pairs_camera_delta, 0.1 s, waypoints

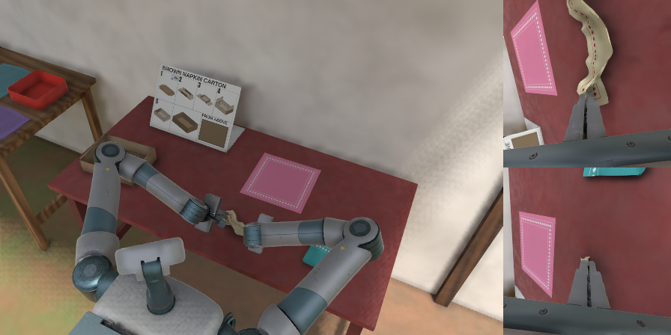R 61 240 1629, 20 10 97, -33 94 -3, 2. L -105 181 1683, 33 14 93, -33 94 -3, 2. Base. Camera 2158, 2 -71 -70

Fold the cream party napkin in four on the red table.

R: position x=+4 y=-8 z=-16 rotation rx=-3.8 ry=-1.2 rz=+0.9 grip=+3 | L: position x=-7 y=-12 z=-13 rotation rx=-4.0 ry=-1.3 rz=+1.1 grip=-2 | base forward=+0 left=-1 turn_left=+0.0
